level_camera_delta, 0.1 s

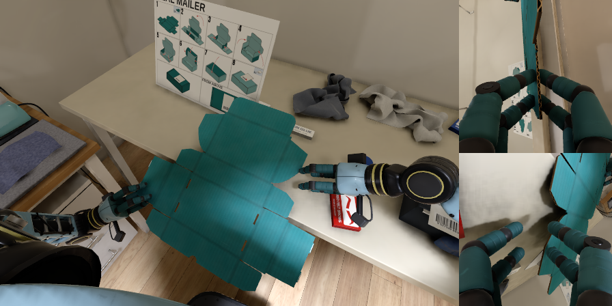R 194 469 284, -59 69 41, -80 -58 -18, 28, tips 19 -22 131, 19 22 131, -19 22 131, -19 -22 132. L -239 580 312, 88 -27 39, 12 92 37, 0, tips 19 7 130, 19 -5 129, -19 -6 130, -19 6 130. Base. Head 20 52. Camera 1303, 0 79 61, 100 0 0

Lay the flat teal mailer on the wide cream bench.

R480502512500500500500t500499500i500500500m500500500r500501500 L500500500500500500500t500472480i500538463m500535474r500458456 B500500500
